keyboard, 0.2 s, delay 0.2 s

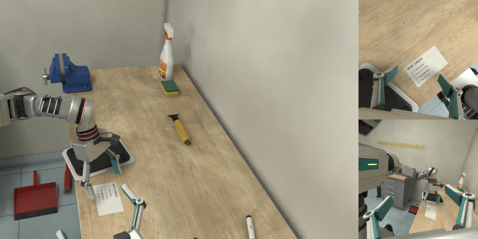R -126 603 485, -56 7 82, 76 -35 55, 144. L -161 842 786, 27 95 -15, -49 0 -87, 119. Camera 1753, 5 58 81, 100 -9 0

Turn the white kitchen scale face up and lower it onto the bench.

L> a8 w8 e6 z22
